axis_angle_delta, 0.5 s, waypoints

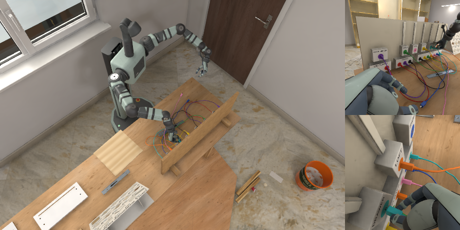R 652 -301 141, 75 30 -59, -29 -65 -70, 1, tips 13 31 104, 13 49 105, 6 38 53, -8 37 47. L 520 285 200, -39 -68 -62, -86 50 0, 15, tips 13 -20 104, 13 -59 105, 6 -37 62, -8 -34 55. Base. Camera 891 -1014 1892, -19 44 -88, 88 48 5

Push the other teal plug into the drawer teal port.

right position: 1.5 -0.2 0.2; rotation: 0.06 0.14 -0.99 0.7; gripper: 0.0; thumb: 0.6 2.9 -1.5; index: 0.6 -2.9 -1.7; middle: 0.0 0.0 0.0; ring: 0.0 -0.1 0.1
left position: 0.1 -0.1 0.0; rotation: 0.79 0.61 -0.03 0.1; gripper: 1.5; thumb: 0.0 0.0 0.0; index: 0.0 0.0 0.0; middle: 0.0 0.0 0.0; ring: 0.0 0.0 -0.1
base: 0.0 0.0 0.0
